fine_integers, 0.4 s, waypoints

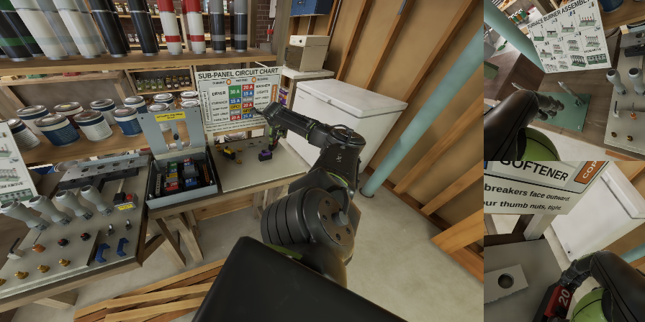R 262 -782 895, 1 1 -100, -9 -100 -1, 34, tips 15 23 124, 23 72 125, 6 72 125, -10 41 58, -21 40 52. L 574 137 1146, 0 0 -100, -100 0 0, 96, tips 15 12 123, 21 -106 124, 4 -106 125, -13 -107 122, -28 -104 102. Base. Head -61 40. Camera 63 -77 1355, 37 -67 -64, -88 -48 0
26168,-78150,89545,-31302,1421,-162,3400,1529,2286,12411,2310,7188,12543,572,7185,12488,-953,4129,5757,-2116,3983,5248,57387,13727,114558,22216,-22191,-33,9600,1501,1197,12309,2112,-10564,12424,397,-10617,12530,-1256,-10691,12154,-2815,-10436,10223,0,0,0,-10660,6971

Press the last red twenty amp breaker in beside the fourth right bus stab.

26175,-78065,91760,-31296,1422,-149,1931,1731,5386,11311,2164,5438,12119,538,5657,11978,-1050,4243,5611,-2108,4066,5144,57401,13710,114554,22215,-22187,-22,9600,1501,1195,12310,2112,-10563,12425,397,-10616,12531,-1257,-10692,12153,-2815,-10435,10223,11,-5,4,-10658,6971
